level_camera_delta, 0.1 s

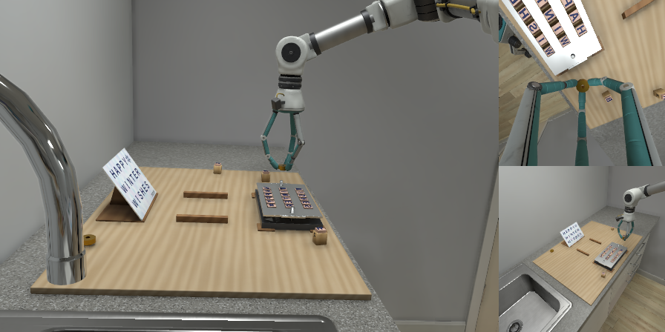R 107 276 1110, 0 100 0, -55 0 84, 20, tips 0 -16 198, 16 10 199, -13 8 199. Base. Camera 360, 1 25 97, 100 -5 0

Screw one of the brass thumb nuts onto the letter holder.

R493499456500452500486t500514495i478488491m520490492 B500500500
